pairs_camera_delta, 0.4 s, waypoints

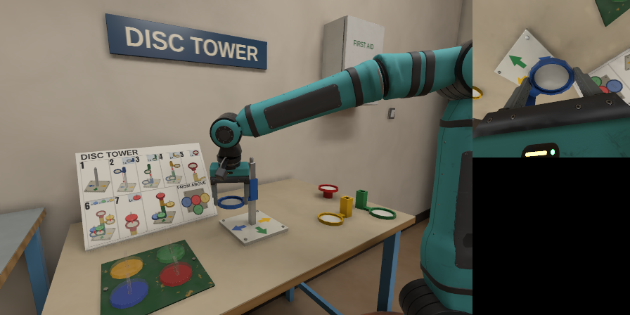R -16 132 695, 3 92 38, -100 3 0, 82. Camera 369, -2 -98 -18

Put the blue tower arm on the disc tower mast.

position x=+1 y=+69 z=+12 rotation rx=+0.0 ry=+0.0 rz=+0.1 grip=-14
